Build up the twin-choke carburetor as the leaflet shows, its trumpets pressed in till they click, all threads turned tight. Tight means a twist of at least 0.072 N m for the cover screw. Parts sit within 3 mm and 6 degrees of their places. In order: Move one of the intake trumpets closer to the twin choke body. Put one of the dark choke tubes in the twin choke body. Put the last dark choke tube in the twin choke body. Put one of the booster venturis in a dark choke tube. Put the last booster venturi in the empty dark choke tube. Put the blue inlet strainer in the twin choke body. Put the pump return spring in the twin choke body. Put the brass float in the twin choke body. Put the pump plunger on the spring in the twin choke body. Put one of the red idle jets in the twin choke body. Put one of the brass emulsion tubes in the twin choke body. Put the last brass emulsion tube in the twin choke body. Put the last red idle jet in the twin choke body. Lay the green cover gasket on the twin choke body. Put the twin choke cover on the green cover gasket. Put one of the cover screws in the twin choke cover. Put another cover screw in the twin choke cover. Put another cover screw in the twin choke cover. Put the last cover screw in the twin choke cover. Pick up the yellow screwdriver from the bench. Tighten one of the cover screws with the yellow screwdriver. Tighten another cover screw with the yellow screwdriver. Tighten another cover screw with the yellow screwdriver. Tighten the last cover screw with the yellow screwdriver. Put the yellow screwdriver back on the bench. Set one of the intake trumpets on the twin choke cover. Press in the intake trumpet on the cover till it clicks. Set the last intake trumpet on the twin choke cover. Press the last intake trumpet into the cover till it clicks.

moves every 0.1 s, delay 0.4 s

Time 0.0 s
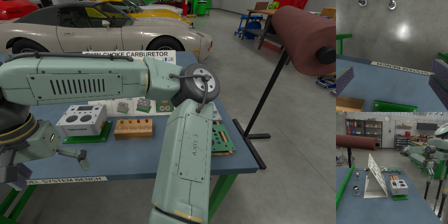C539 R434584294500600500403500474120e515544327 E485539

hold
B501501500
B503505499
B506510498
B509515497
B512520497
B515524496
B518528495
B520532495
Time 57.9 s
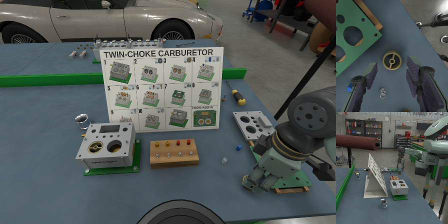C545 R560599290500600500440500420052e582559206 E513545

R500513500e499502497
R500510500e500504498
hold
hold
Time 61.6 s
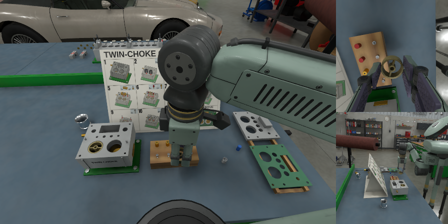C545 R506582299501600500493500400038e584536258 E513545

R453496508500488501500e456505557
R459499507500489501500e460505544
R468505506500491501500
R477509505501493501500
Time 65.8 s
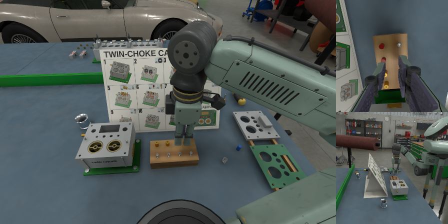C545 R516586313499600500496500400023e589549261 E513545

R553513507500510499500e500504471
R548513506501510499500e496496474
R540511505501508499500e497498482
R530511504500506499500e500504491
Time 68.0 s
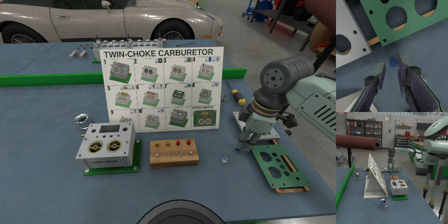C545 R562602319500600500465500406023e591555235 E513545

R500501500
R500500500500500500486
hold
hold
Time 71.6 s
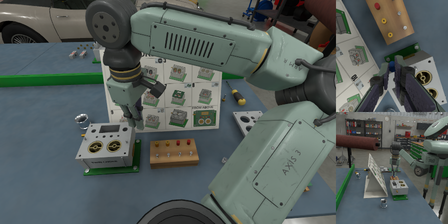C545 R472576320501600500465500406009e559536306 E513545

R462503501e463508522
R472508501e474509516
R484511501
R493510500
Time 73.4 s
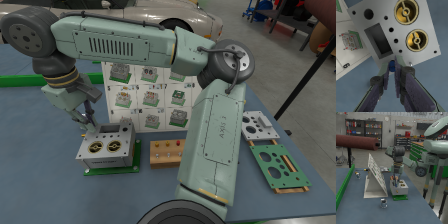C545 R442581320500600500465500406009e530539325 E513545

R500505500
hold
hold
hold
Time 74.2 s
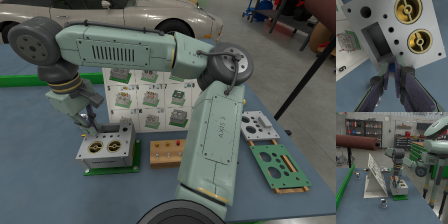C545 R442584320500600500465500406009e531541326 E513545

hold
hold
R501496500
R502488500
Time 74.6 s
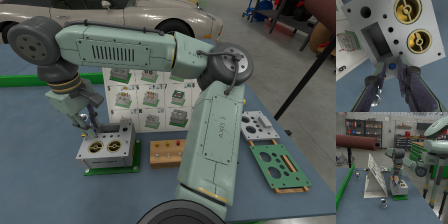C545 R442584320500600500465500406022e531541326 E513545

R509484499500500500503
R521485497
R534490496e533500486
R545495495
R551499494
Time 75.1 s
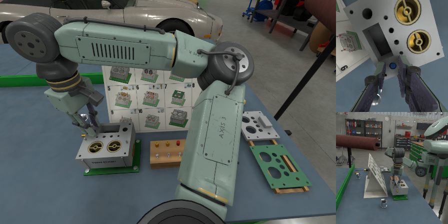C545 R443582320500600500465500406022e531540325 E513545

R554502493
R553504493e548511469
R552506494e549503458
R552508493e549500449
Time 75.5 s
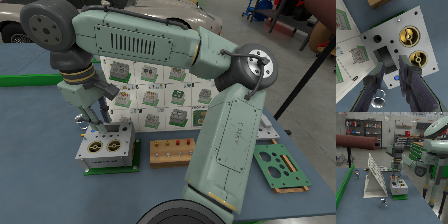C545 R459577318500600500465500406025e549543318 E513545

R551511493e544501445
R552513494e540505442
R551513494e534506441
R550514494e529506438
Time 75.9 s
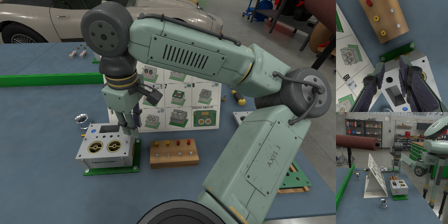C545 R482579316499600500465500406025e570547301 E513545

R550514494e523507438
R550514494e517504435
R550513494e509498434
R549514493e506505441
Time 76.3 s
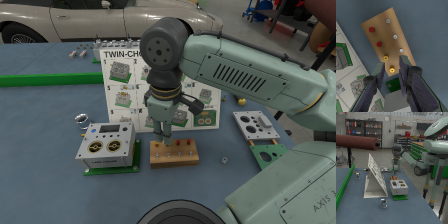C545 R504585313499600500465500406025e585549275 E513545

R549514494e501504446
R543513495e499506458
R535512496e496500466
R527512497e495497473
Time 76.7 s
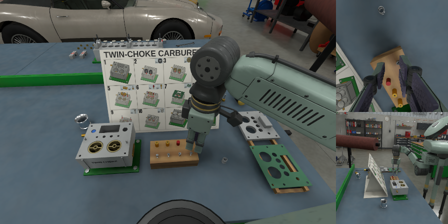C545 R526591310499600500465500406025e591552248 E513545

R517510498e497499484
R509507499
hold
hold
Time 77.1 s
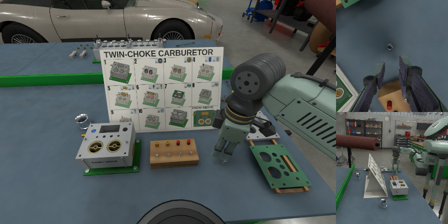C545 R543597308499600500465499406025e590553232 E513545

hold
R500504500
R501509499
R501512499
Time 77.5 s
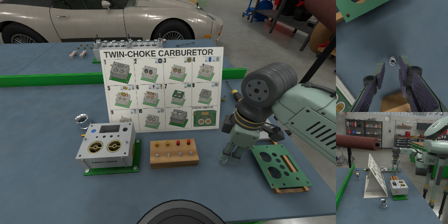C545 R546599308500600500465500406025e590553230 E513545

R500513500
R500512500
R500509500
R500504500
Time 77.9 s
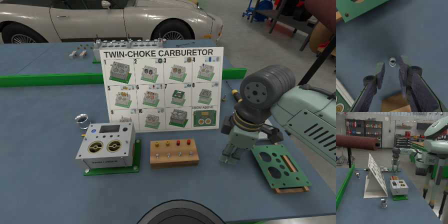C545 R547602308500600500465500406025e590555230 E513545

hold
hold
R500500500500501500485
hold
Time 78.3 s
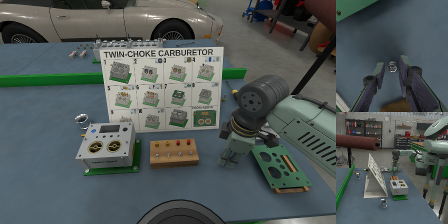C545 R547606308500600500465500406025e591557230 E513545

R500500500500500500500
hold
hold
R500500500500500500497
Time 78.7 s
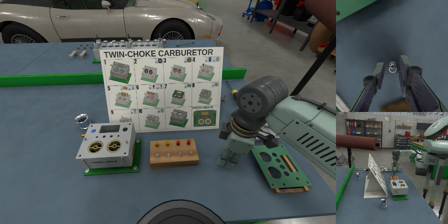C545 R546606308500600500464500407021e591557230 E513545

hold
hold
hold
hold
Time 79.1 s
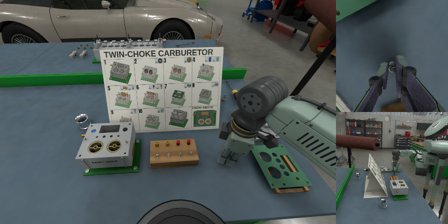C545 R546606308500600500465500406012e591557230 E513545

R500493500
R500485500e498491499
R498479500e497487501
R493476501e497485505
R482476504e497482513
R469479506e496477522
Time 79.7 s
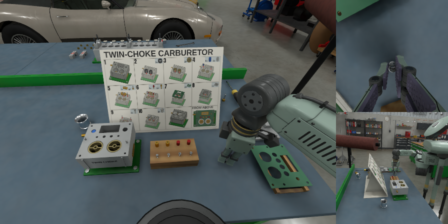C545 R546604308500600500465500406012e590557230 E513545

R457482508e495474531
R451485509
R449486509e495484549
R448487510e496494558
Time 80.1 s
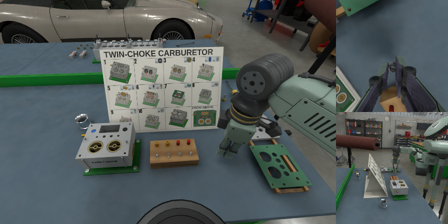C545 R539593309500600500465500406012e588547235 E513545

R448487510e492496562
R449488510e487496561
R449487509e481497562
R448487509e475496561
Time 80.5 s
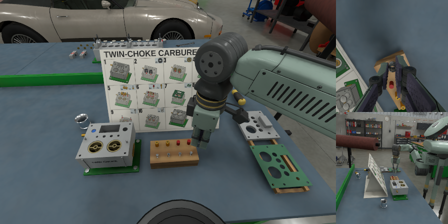C545 R517587313501600500465500406012e586539256 E513545

R448487510e469497560
R449489510e466499557
R453492509e465500549
R457495508e466502542
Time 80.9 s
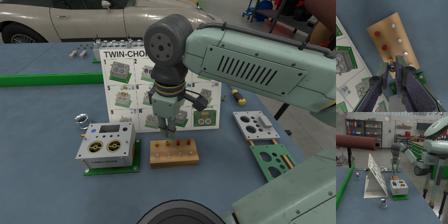C545 R495581316501600500465500406012e577537282 E513545

R465499506e471506534
R473502505e478504523
R483506503
R491508502
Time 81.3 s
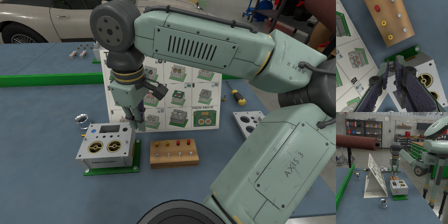C545 R477578320501600499465500406012e565536300 E513545

hold
R499502500
hold
hold
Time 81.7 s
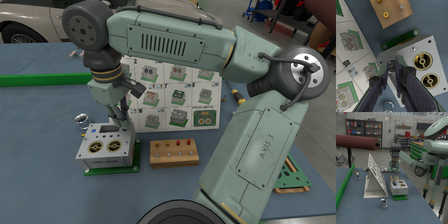C545 R467579322500600500465500406012e554537311 E513545

R500501500
R500502500
R500503500
R500505500
R500506500
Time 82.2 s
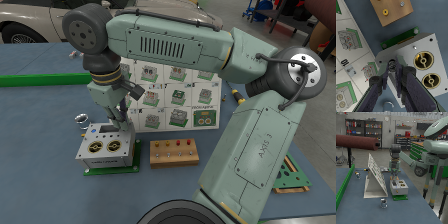C545 R466580322500600500465500406012e554538311 E513545

R500506500
R500506500
R500505500
R500503500
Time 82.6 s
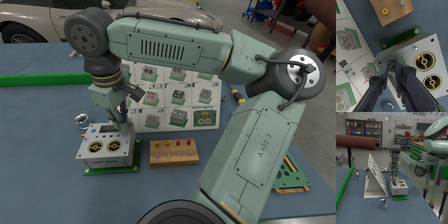C545 R466582322500600500465500406012e554538312 E513545

hold
hold
R500500500500500500512
hold
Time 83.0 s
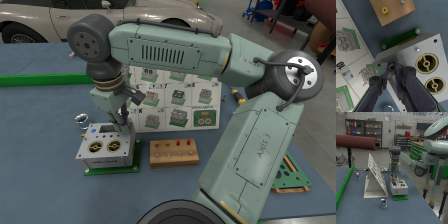C545 R466584322500600500465500406012e555539312 E513545

hold
hold
R500499500
R500494500
R500489500
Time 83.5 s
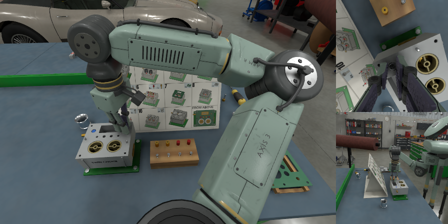C545 R466584322500600500465500406020e555539312 E513545

R500487500
R500488500
R500493500
hold
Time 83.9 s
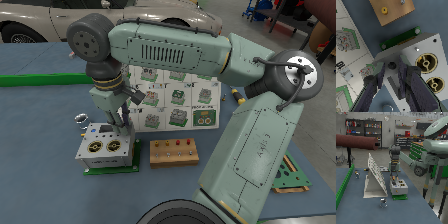C545 R466582322500600500465500406024e554539312 E513545

hold
hold
B502496500
B505489500
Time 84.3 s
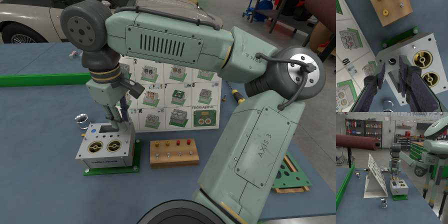C545 R466578322500600500465500406024e554538311 E513545

B509481500
B513473500
B516467500
B518463500
B518462500
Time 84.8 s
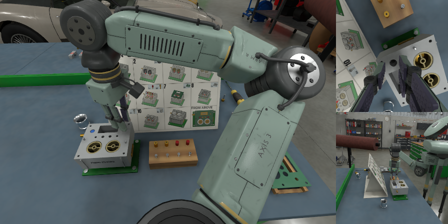C545 R466578322500600500465500406024e554538311 E513545

B518461500
B518463500
B516466500
B513472500
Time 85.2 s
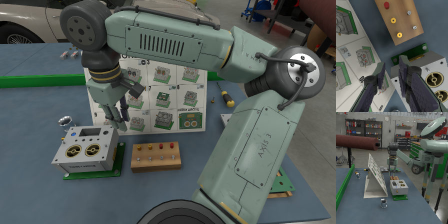C545 R466578322500600500465500406024e556538312 E513545

B510479500
B507487500
B503494500
hold
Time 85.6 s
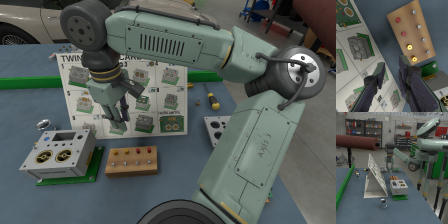C545 R466578322500600500465500406024e555538311 E513545

hold
hold
hold
hold
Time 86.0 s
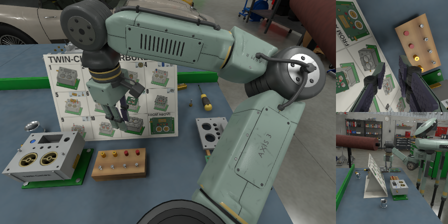C545 R466578322500600500465500406024e554538311 E513545

R507496502500499500494
R515492504500497500500
R527493507500495500500
R538496510500493500500
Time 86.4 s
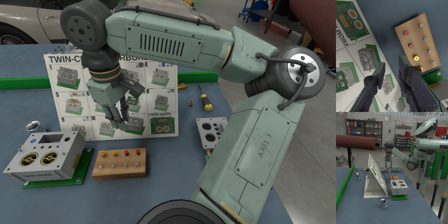C545 R466578322500600500465500406024e554538311 E513545

R547499513500492500500e532519480
R552500514500492500500e534510468
R553500514500492499500e533501460
R552500514500491499500e527499461
